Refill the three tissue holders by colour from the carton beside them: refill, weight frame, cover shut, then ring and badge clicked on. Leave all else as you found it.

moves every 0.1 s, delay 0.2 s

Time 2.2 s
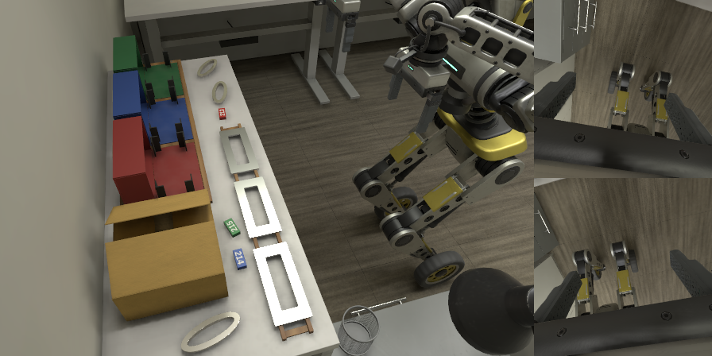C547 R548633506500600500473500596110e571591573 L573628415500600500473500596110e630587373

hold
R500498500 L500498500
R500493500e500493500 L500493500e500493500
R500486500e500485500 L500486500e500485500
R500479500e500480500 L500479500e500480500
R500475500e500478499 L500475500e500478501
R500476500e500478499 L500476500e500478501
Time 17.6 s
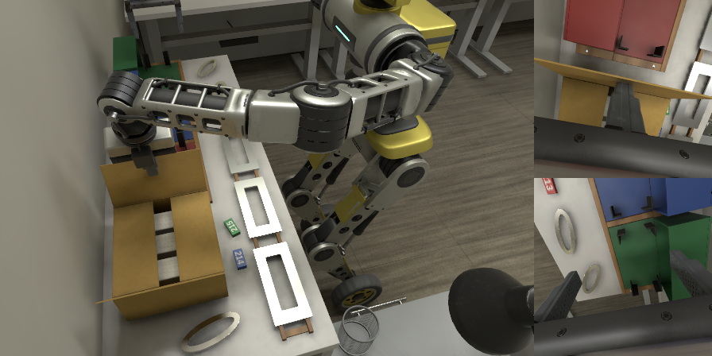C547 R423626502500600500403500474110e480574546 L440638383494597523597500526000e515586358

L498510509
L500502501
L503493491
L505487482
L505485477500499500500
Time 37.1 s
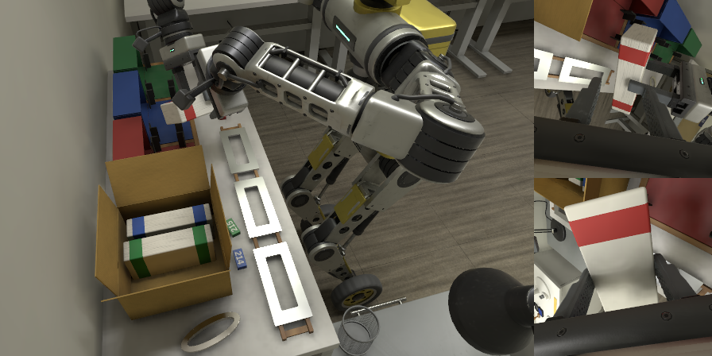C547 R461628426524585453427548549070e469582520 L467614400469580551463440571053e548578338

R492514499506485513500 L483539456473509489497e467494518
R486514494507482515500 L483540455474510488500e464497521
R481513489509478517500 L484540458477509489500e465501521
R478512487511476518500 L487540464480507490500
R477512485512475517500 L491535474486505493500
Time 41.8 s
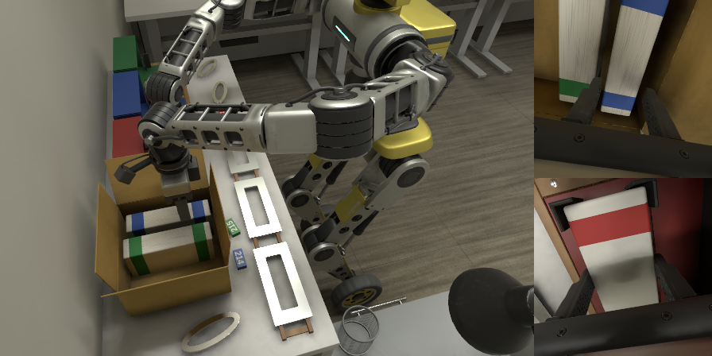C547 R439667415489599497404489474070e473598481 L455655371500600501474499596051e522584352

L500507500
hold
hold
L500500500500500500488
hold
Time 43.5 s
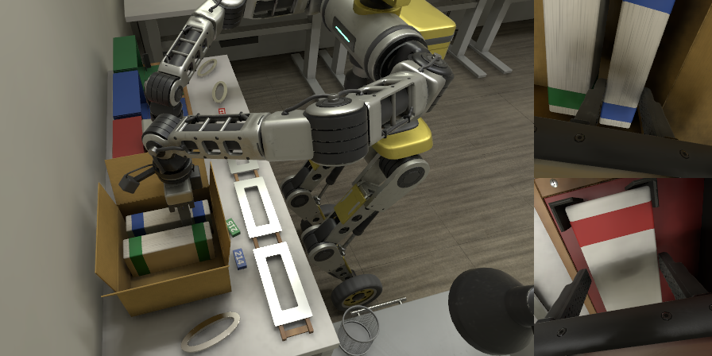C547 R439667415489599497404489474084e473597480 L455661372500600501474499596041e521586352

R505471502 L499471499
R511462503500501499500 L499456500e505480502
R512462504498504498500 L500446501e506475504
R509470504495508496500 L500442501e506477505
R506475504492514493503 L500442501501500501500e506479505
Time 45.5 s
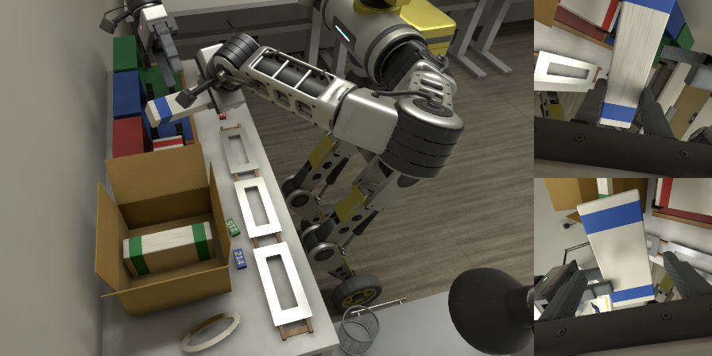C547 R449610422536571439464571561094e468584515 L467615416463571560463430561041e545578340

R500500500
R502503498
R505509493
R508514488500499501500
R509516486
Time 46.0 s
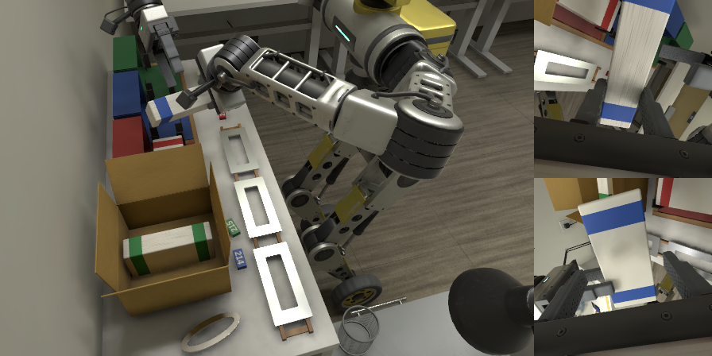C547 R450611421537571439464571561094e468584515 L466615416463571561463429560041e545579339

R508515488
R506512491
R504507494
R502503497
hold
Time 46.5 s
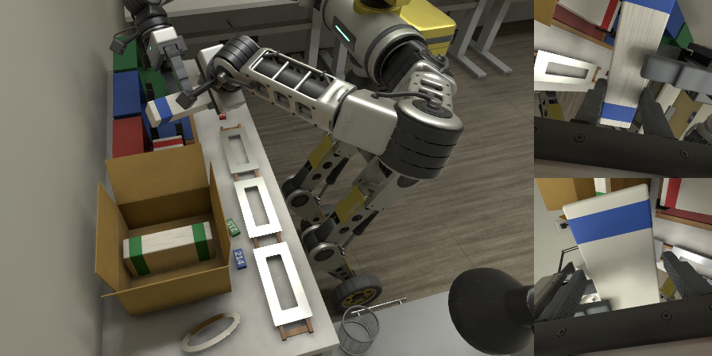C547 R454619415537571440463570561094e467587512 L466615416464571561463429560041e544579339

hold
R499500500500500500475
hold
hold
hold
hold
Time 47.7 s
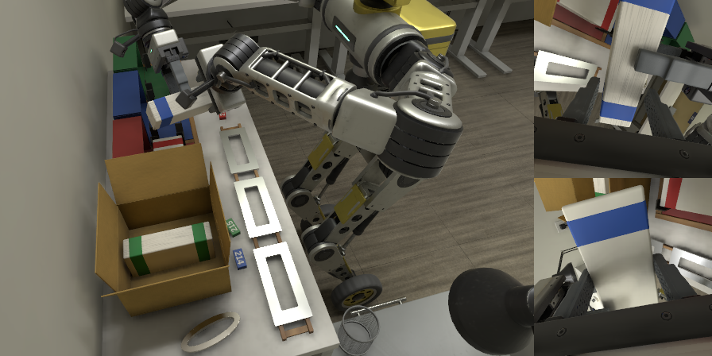C547 R454619414536571440463570561071e467588511 L466615416464571560463429561056e544579340

hold
L502496496
L506488489
R498502505500498502500 L509482483
R493506514501495507500e501496508 L510481481
R487511525502490513500e501495512 L505490480497501500500
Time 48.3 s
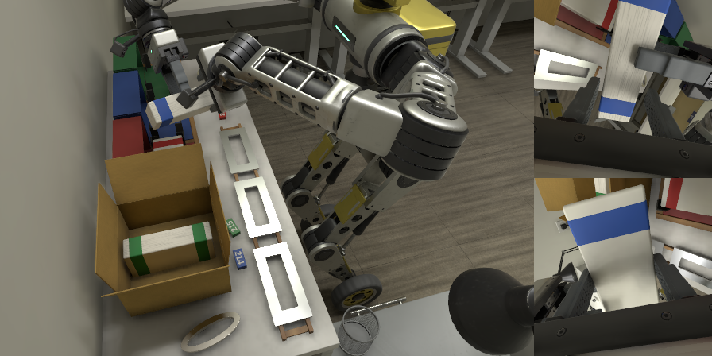C547 R454619414536571440463571560071e467588512 L468613413464571561463429560056e547579339

R482515533504484520500e501496513 L498504478494502498500
R479517537506480523500e502496513 L492518471490503496497
R480516536507478523500e502496512 L488529460484505494500
R481516535508477523500e502496511 L486534451478506493500
R481516534508476522500e502495510 L485536447475508491500
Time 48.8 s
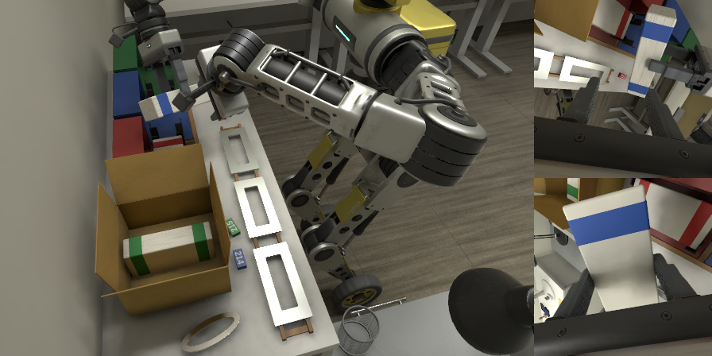C547 R447626429527583451432552551071e468586518 L469612401467577555463436567053e550580337

R481515534510475520500 L485536445475509490500
R480514534511475519500 L485536445475509489500e470496516
R480515535512474517500 L486537448477508489500e470499517
R480517537513473516500 L487538454481507491500e472506515
R481520535513476514500 L490536466487505494500
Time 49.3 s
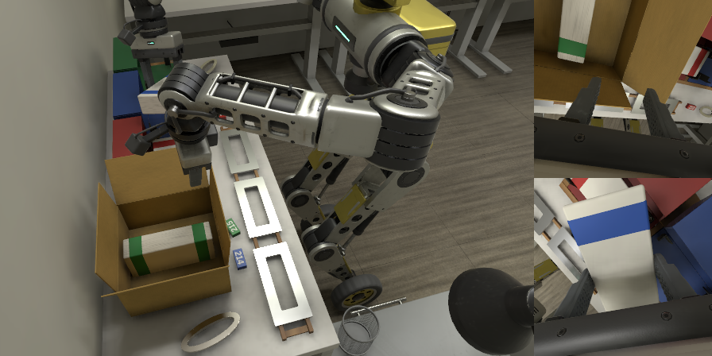C547 R436635448507597475402511516071e469584524 L461631372489597520468478592053e537578343

R483521530512480510500 L495529482493502497500
R488522522508486506500 L498518493
R493520513504494503500 L499508498
R497515506
R500507501 L500500500
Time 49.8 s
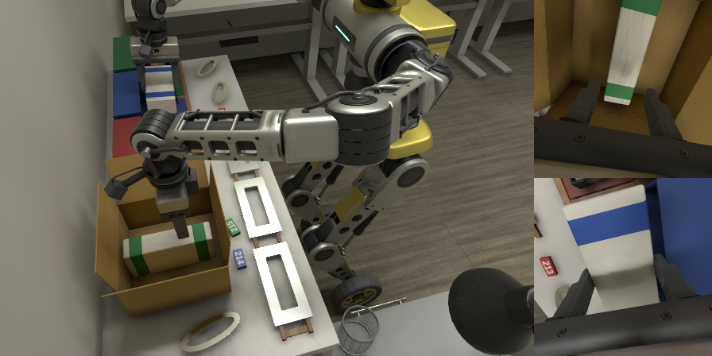C547 R426646465491599496404490475071e469586529 L457648356500600500474500597053e528583348

hold
hold
R500499500
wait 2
R500499500
hold
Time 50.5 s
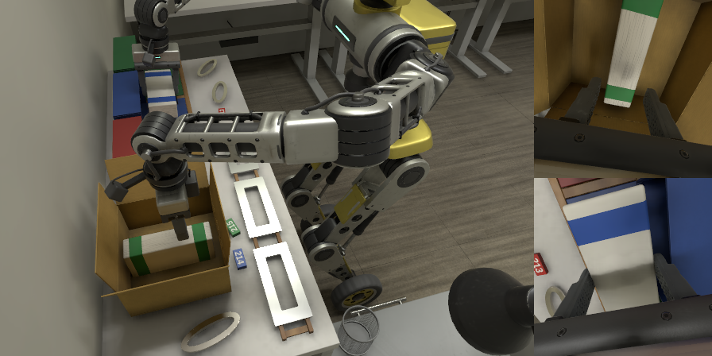C547 R425650467490599497404489474071e469588529 L457648356500600500474500597053e528583348

hold
R499505500498499501500 L500510501
R498511499496499501500e501504506 L501520501500500499500
R498512500e500503502 L501521500
R499509500500500500500 L500518500
R501506501502500500500 L500517500
R501506502503500500500 L500515501
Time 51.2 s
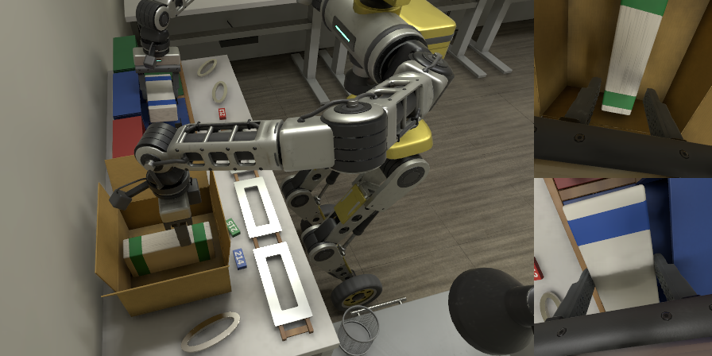C547 R425654467489599494404488474071e469589530 L457656356501600500474500597053e526587347

R501508501 L500509500
R501512500501501499500 L500503500500500500486
R500518499
R499523499
R498520499
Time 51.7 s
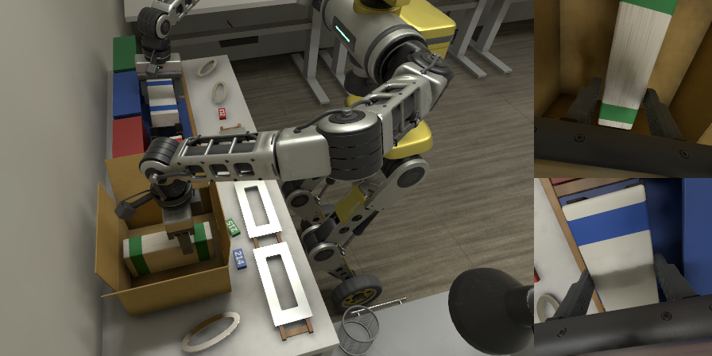C547 R425658467490599497404489474071e468591529 L457661357501600500474500597045e526589347

R499515500
R500507500
R500502500
hold
hold
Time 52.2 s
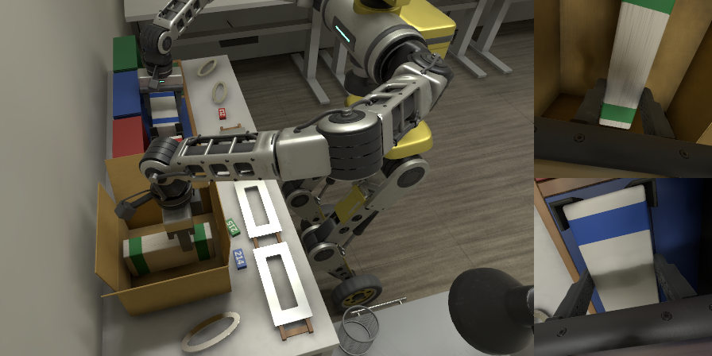C547 R425667467490599497404490474071e468596528 L457661357501600500474500597041e526589347

R500500500500500500513 L500489500
L501476500e504487500
L501460501e506480501
R500499500 L500448501e506478503
R501490500 L500440501e505477505
R503479501 L500439502e503476508
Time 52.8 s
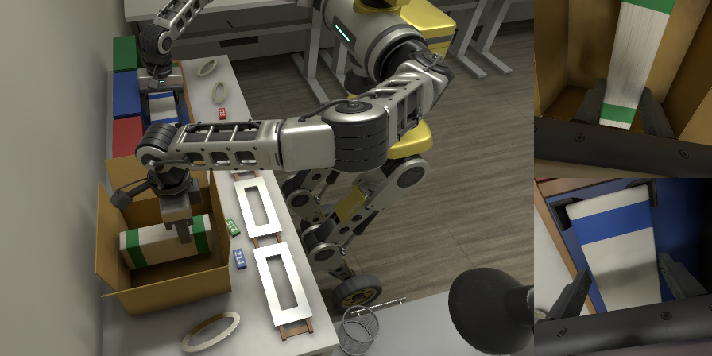C547 R425667467490599497404490474084e468595528 L457651357501600500474500597041e527584347

R507469502 L501445509502499501500e505479507
R511464502 L503454518505498503500e507483504
R511470498499502499500 L505465531510496506500e511487498
R510478493497505498503 L506475542515494508500
R511480483494511494500 L507485554520492510500
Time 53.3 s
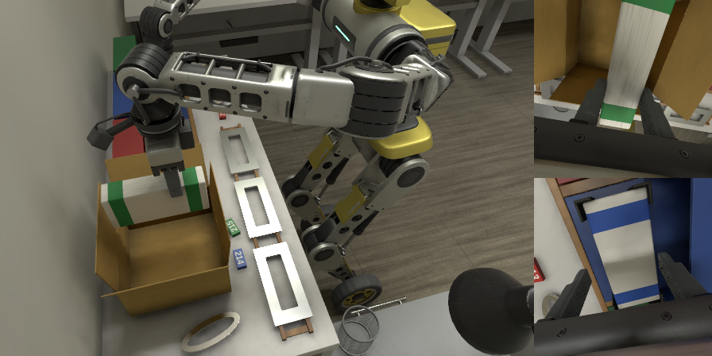C547 R428655467490599497404489474084e469589531 L458620361498600504473496596041e530572351

R512477474490517491500e499493491 L509492562524491511500
R513475470488521488500e499493490 L510496566527491511500
R514474469487524486504 L510497567528491511500
R514475469488526484500 L510500562524493509500e514512489
R514475470489526482503 L509503553519495506500e507508494
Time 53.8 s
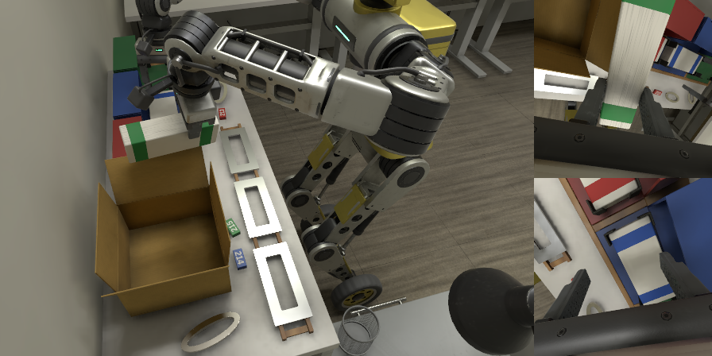C547 R434642457501599484400501500087e469585528 L462612391477589539464455582041e541574343

R514475471490525480500 L506508536512497503500e501506497
R513475471491524479500 L504512519506498502500
R513474470492523479500 L502509508
R514473470493522478500
R514473470494520477500
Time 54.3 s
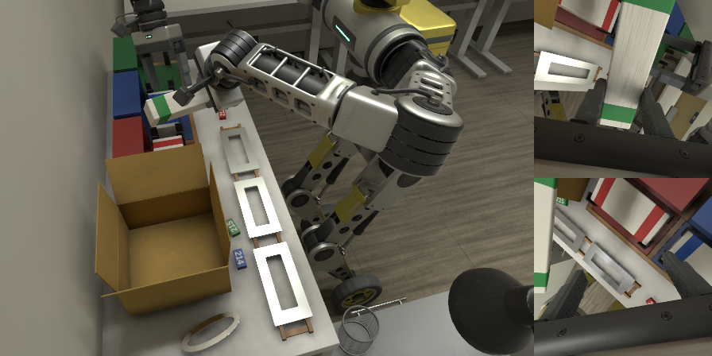C547 R442627440520589460418538542094e469584523 L466615415464571560463430561041e544578340

R513473470495518478500e500497487
R511477475497513484500
R508483483498508490500
R504491491498504495500
hold
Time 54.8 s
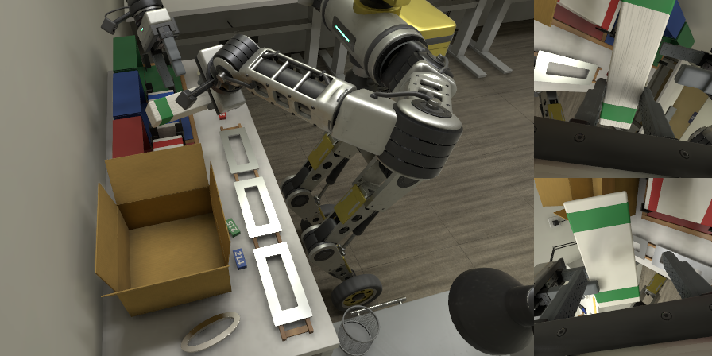C547 R449613424535573442458568560094e468583516 L466616416464571560463429561041e544579340

hold
hold
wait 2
R500502500
hold
hold
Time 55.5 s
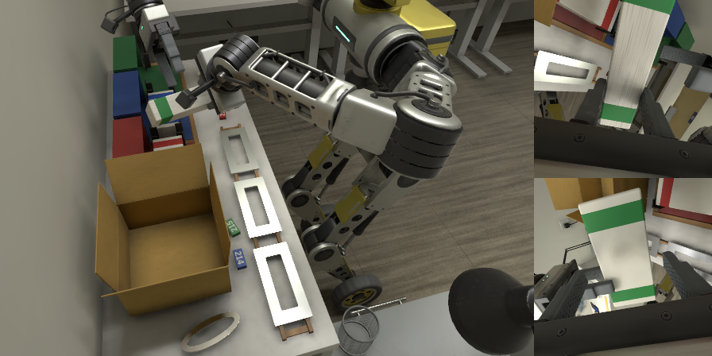C547 R450611422536571439463571560094e468584516 L466616416464571560463430561041e544579340

R500500501
hold
R501501499
R503505494
R506511489500500499500
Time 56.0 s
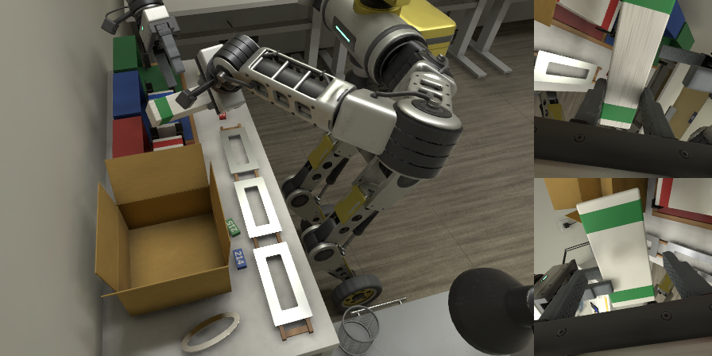C547 R450611422536571439463571560094e468584516 L466616416464571560463430561041e544579340

R508514487
R508514487
R506512489
R505509492
R503505496
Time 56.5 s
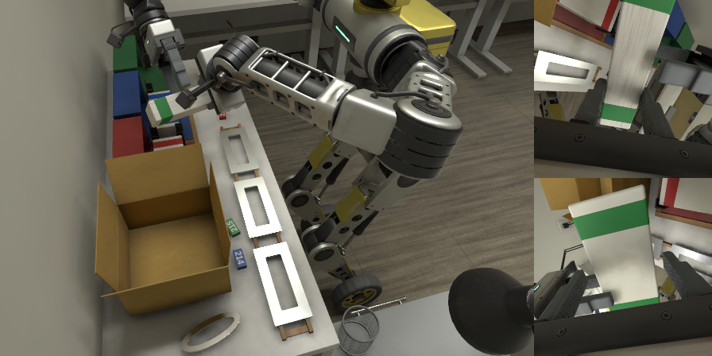C547 R453617417537570439464571560094e467586513 L466616416464571560463430561041e544579340

hold
hold
R499499500500500500475
hold
R500500500
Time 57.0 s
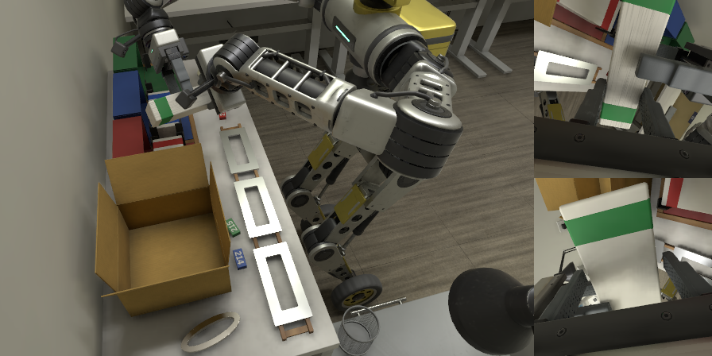C547 R455619415537570439464571560094e467587512 L466616416464571560463430561041e544579340

hold
L499500500500500500497
hold
R501500500
hold
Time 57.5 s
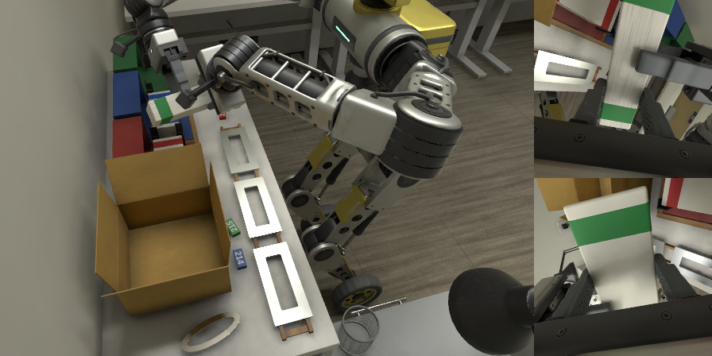C547 R454619415537570439464571560071e467587512 L466616416464571561463429561042e544579340

L500500500500500500500
hold
hold
L500499500501500500514
hold
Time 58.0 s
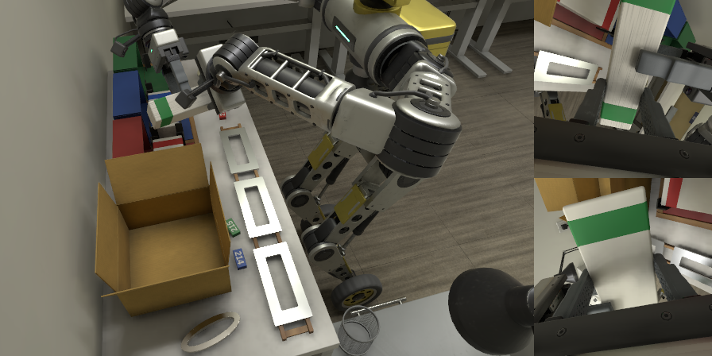C547 R454619415537571440464571561071e467587512 L466616416464571560463430561042e544579340

L500500500
hold
hold
hold
L502496496
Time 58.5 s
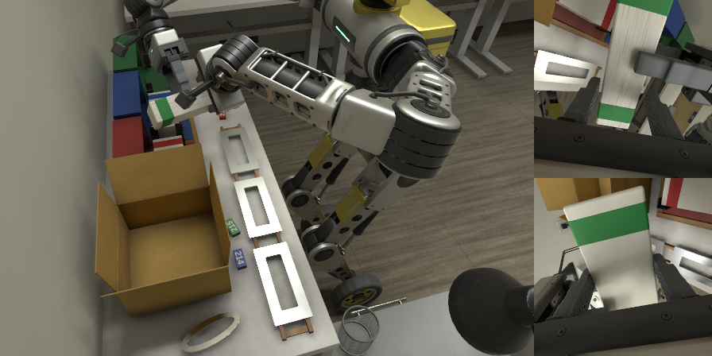C547 R455619415537571439463571560070e467587512 L466616416464571561463429561056e544579340

L506489490
R498501506500499501500e500496503 L509481485
R494503516501497504500 L510477482
R488506529501494508500 L505480482499500500497
R482510543502491512500 L495487484498500500497
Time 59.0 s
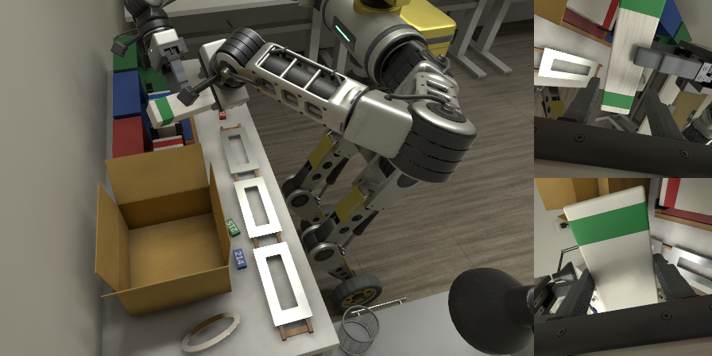C547 R454620416536571440462570560070e467587513 L469610411464571561463429561056e548579338

R478512553503488515500e503500530 L483496480495500501491
R477513557504485517500e505498530 L473507471490501502500
R477513558505483519500e507497530 L466515462485501503486
R476514558506481519500e507500527 L461520457482500504500
R476513558507480519500e508499525 L460521455480501504483
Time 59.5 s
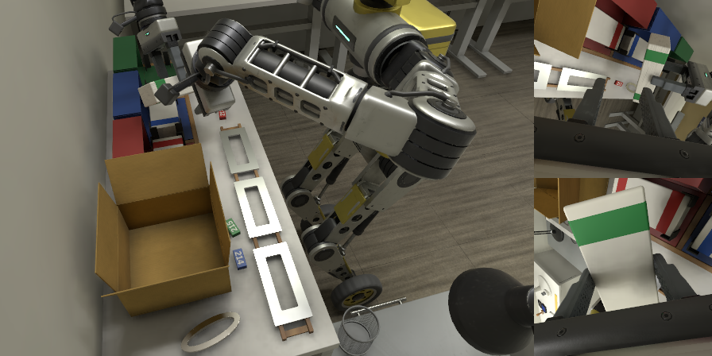C547 R443626443527583451432553551070e469587527 L461607397463576553465436569031e547578339

R476513558508479519500 L460521454478501504500
R476512559509478518500 L460521454477501504487e475496516
R476513559510477516500 L460521453477501504500e473496518
R476512558510478515500 L460521453478501503500
R476512558510478514500 L460520454479501503500
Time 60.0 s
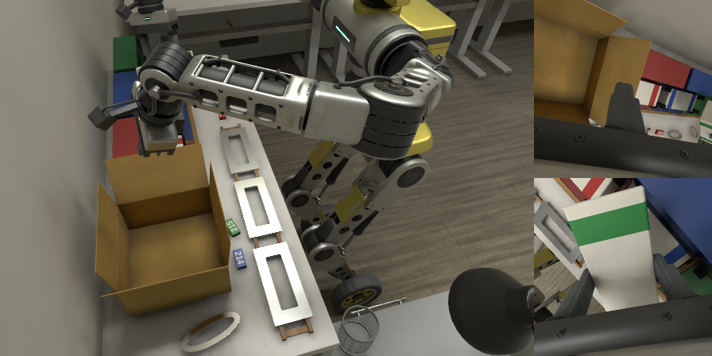C547 R428634479509596474403514519070e474587544 L437620370458589517471469591000e531576348

R476513558511479512500e509503517 L462519457481501502500
R476513558511481510500e510502516 L466516462484501502500
R479514552509484509500e509504515 L474515471489501502500
R483517542507487506500 L484516482493500501500
R488519529505492504500 L491517491
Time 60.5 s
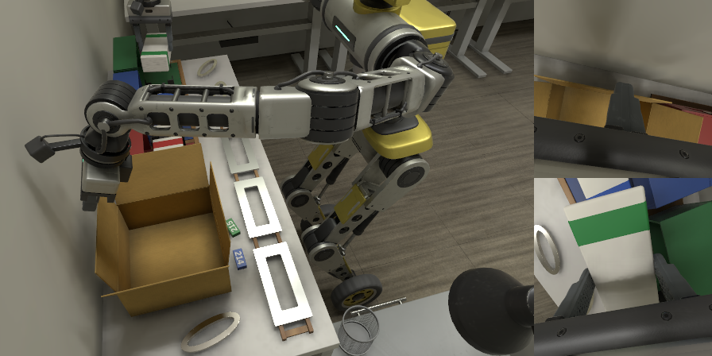C547 R416640508495600492401494485070e478589552 L420629349455589492474496596000e518581357

R494520516503497502500 L496519497
R498514506 L505516500
R499506502 L516509503
L526506507500500499500e524486478
L535509510501500495500
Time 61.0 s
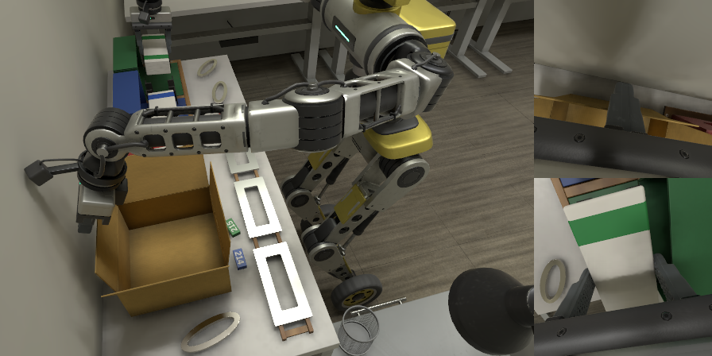C547 R412650519491600498404490474070e480593556 L418638346455588488474500596000e514587359

L536518510503500489500
L531528508505500482500
L524532507506500480500
L516530505505500483500
L510520503504500488500
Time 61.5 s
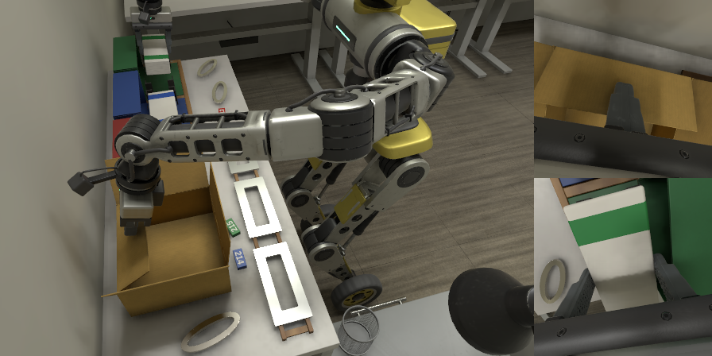C547 R412650519490600498404490474070e480593556 L435647351473596492474500596000e522584351

L508506503502500492500
L506493502501500496500
L502484501
L501485500e501489502
L500492500e500493502
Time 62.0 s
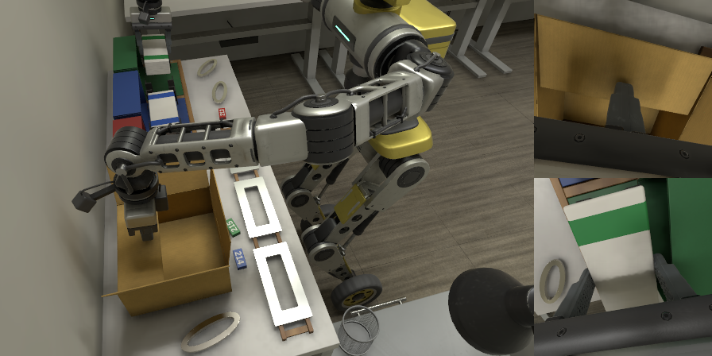C547 R412650519490600498404490474070e480593556 L440651352490599497474500596000e518588355

hold
hold
hold
hold
R498506499498499501500 L506491501
R496511498496499503500 L515481504500500499500
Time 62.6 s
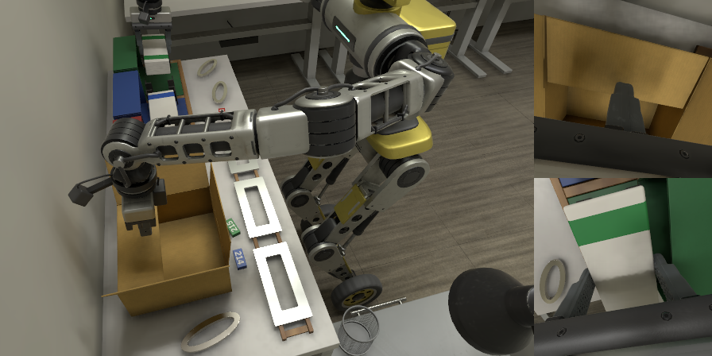C547 R412650519490600498404490474070e480593556 L440649352490599497474500596000e518586355

R498511500 L531474508500500498500
R500508500500500501500 L546473512501500497500
R501505500502500500500 L555474514502500495500e542480478
R502505501503500499500 L558476515502500494500e542483481
R501509501 L555481515501500495500e539490483
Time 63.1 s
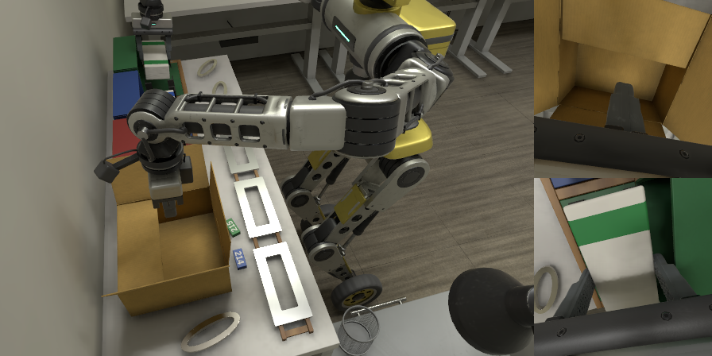C547 R411654519488599495404487474070e481595557 L456637356493600498474500596000e529579348

R500513500 L549487513501500496500e534497486
R499519500 L535499509501500497500e524501491
R499522499 L520511505
R499520499 L508521502
R499514500 L501525501
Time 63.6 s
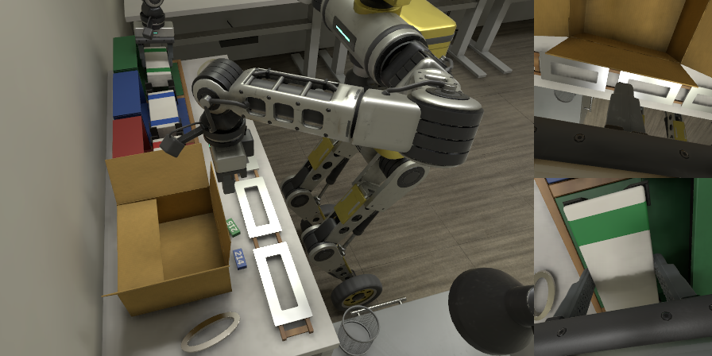C547 R411662519489599497404488474070e480597556 L481631363499600499474500596000e549574340

R499507500 L492517498
R500502500 L482506495
L471503492
L463507490
L463518491e468505514
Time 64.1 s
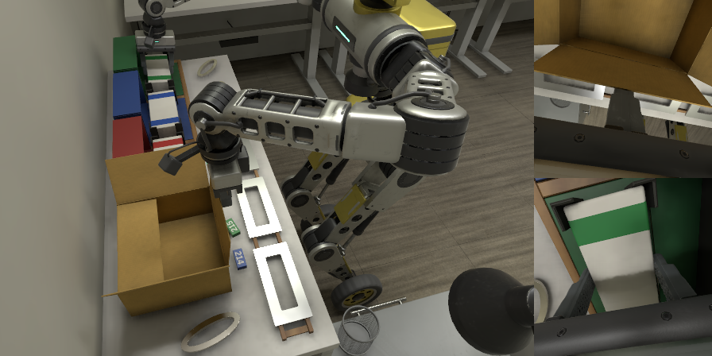C547 R411667519488599497404488474070e479600555 L477639362500600500474500596000e546577339

L468527492e471509513
L474531493
L480529494
L485517496
L489503497
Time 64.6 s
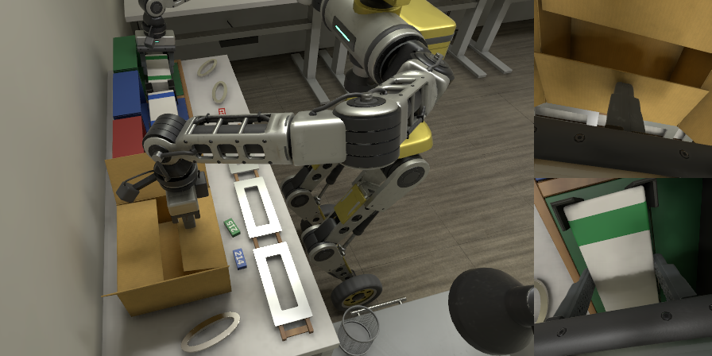C547 R411667519488599497404488474070e479600555 L459652357500600500474500596000e530582346

L494489499
L499483499
L500487500
hold
hold
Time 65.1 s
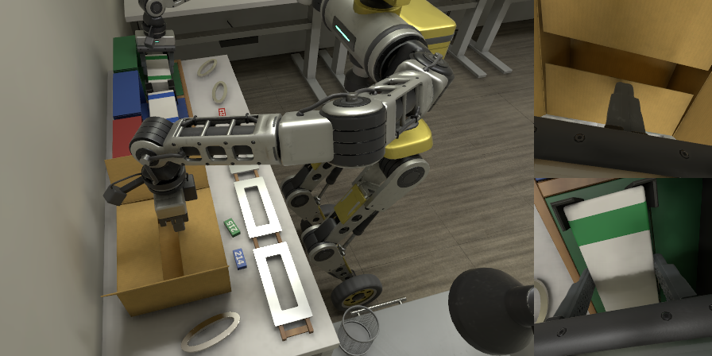C547 R411667519488599497404488474070e479600555 L455650356500600500474500596000e526583348

hold
R500500500500500500514 L498491505
L494481513
L488475527e487486516
R500499500 L483474540e481484524
R500490501e501493501 L480474549e476486530
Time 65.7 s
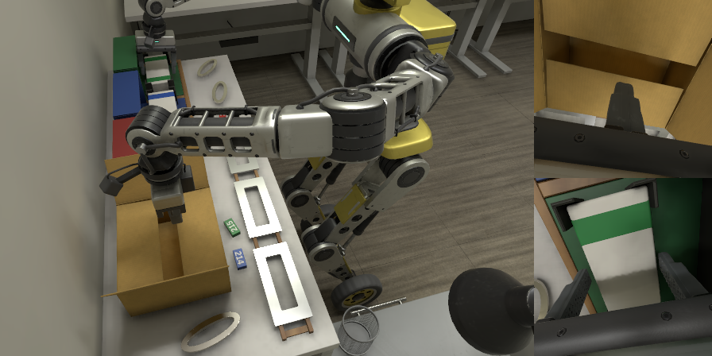C547 R411667519489599497404488474084e479600555 L453644360499600500474500596000e524580352

R502479501 L478475552
R507469501 L478477552
R512465502 L480482549
R513474499 L484491539
R513487493500500499493 L489500527
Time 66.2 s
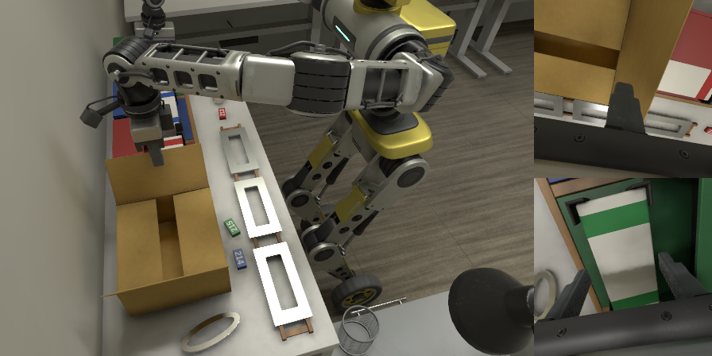C547 R412659519488599497404488474084e481596557 L443631385500600500474500596000e513575367

R518497481 L494514514e492504511
R525502470501500499489 L497525505
R532505462e498497497 L500525500
R537506456500500498489e495495493 L501518496
R539506454500500497500e492496489 L503505487
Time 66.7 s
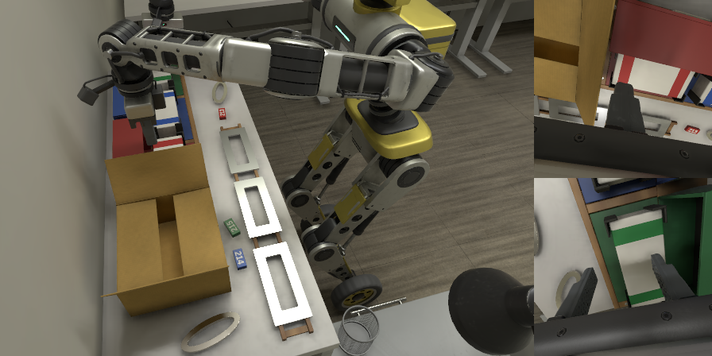C547 R424652510489599498404489474068e483593559 L438636398500600500474500596000e506578376

R539507454500500497488e488497483 L506493477
R539506454 L509488467
R539506454500500498488 L510489461
R539506454501500497500 L511497459
R539506454501500497500e483497466 L511506460e514502479
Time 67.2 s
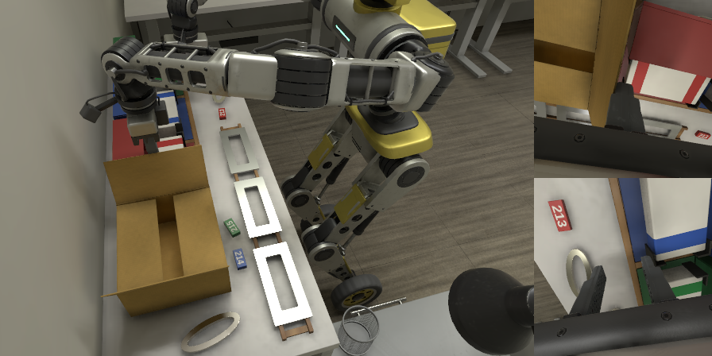C547 R443655487492600498404492474045e478591552 L440636388499600500474500596000e510578370

R539506455500500497500e485497462 L510516463500500499500e511506483
R539506455e486498459 L509523467e509510484
R539507454500501498500e487500455 L507530474e507514486
R538507454500501497497e490502452 L505531481e504514490
R536507458 L503520488
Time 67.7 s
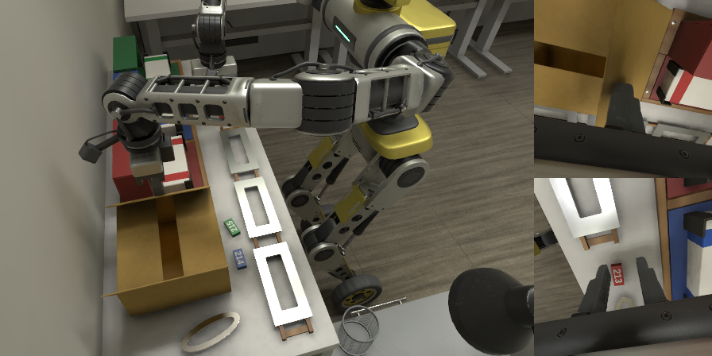C547 R467659459497600500404497474033e468590527 L446643366500600500474500596000e518582357

R531508464500500499500 L501504494
R522510474 L501490498
R513510484 L500483499
R506506494 L500487500
hold
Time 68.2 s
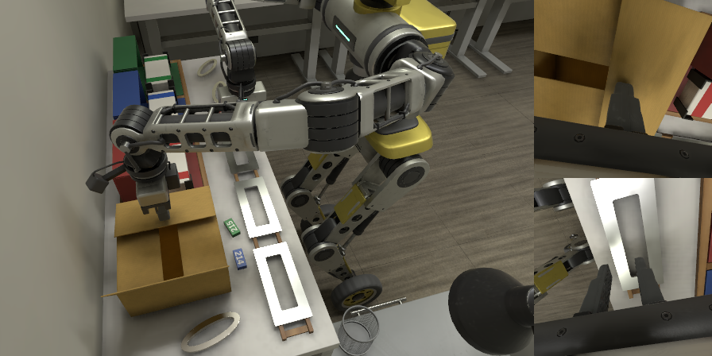C547 R484664439499600501403500474030e466593507 L447647361500600500474500596000e519583355

R499500500 L500500501
hold
R500501500 L500499499
R500507500 L501492494
R500514500500499499500 L503483486500500501500
